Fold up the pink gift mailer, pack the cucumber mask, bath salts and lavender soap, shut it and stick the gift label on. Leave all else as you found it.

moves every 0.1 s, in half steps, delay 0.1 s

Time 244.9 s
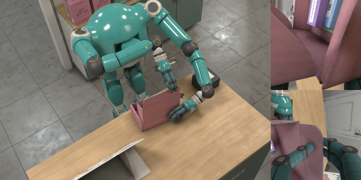C550 R521794494531569434529428437007t500488646i512512647m488512647e434761504 L522851487419541459530590532019t500519646i512482647m488482647e554818584

R490502519490500494500t500520489m500484492
R492502518488500495500i500483492m500483492e498492500
R492504518488500495500
R491506521488500495500 Lt500500499
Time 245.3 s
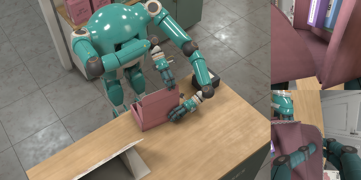C550 R520794497533564431527423442001t500492644i512509646m488509646e433761504 L522851487419541459530590532019t500519646i512482647m488482647e554818584

R488510526486500493500
R488516528482500492500
R489524523475500492500
R490532519470500489500
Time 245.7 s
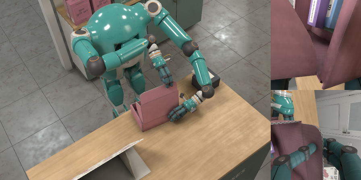C550 R517795502536553424522415451000t500492643i512509646m488509646e434761504 L522851487419541459530590532019t500519645i512482647m488482647e554818584

R495538512470500487500t500515493i500482492 Lt500500501
R497544505469500485500t500512494i500480490m500481490e529526507
R501550498468500487500t500508497i500478489m500478489
R504554491468500487500
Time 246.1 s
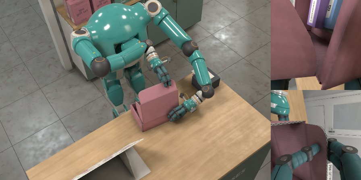C550 R515800506541530414512405472000t500500640i512512647m488512647e439765505 L522851487419541459530590532019t500519646i512482647m488482647e554818584

R505556486470500487500 Lt500501500
R506552484470500487500
R509548479468502487500e533538516
R509544477470502489500e537524524
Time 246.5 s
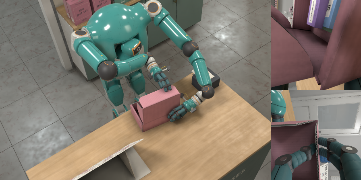C550 R517809503543504410501400496000t500495643i512510646m488510646e446773507 L522851487419542459530590532020t500519646i512482647m488482647e554818584

R506528484482500494500t500513493i500481490m500481490e525510518 Lt500500499
R502514493
hold
R500508498502500501500
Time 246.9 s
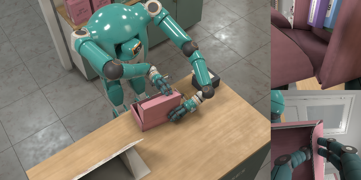C550 R518813500542488410494401511000t500493644i512510646m488510646e451776511 L522851487419541459530590532020t500519645i512482647m488482647e554818583

Li500499500
L500500500500498498500
hold
Lt500500501
R500506498503500503500t500511495i500486494m500486494
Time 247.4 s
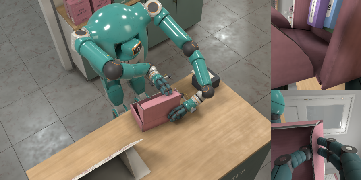C550 R518814500542488410494401510000t500493644i512510646m488510646e451776511 L522851487419542459530590532020t500519645i512482647m488482647e554818584

R497494505517500508500t500504498i500495498m500495498
R493480514529500515500t500499500i500501500m500501500
R492472517533500516500t500498500i500502500m500502500 L500498500t500499500
R493470514535500516500t500497500i500503500m500503500e470458489
